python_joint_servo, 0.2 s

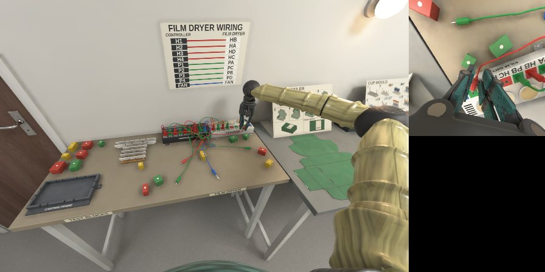R joints 102 60 75 87 94 85 -109, 809 -484 82, 3 -2 -100, 71 70 1, 19. Torso joints 598. Base. Head -17 38. Camera 133 -26 609, 75 -23 -61, -29 -96 0
arm.servo_j([1.778, 1.051, 1.310, 1.520, 1.649, 1.476, -1.898])
arm.gripper.move(0.019)
torso.move(0.598)
base.move(0.000, 0.000, 0.000)
head.move(-0.294, 0.662)

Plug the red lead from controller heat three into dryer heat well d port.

arm.servo_j([1.765, 1.047, 1.303, 1.511, 1.644, 1.457, -1.901])
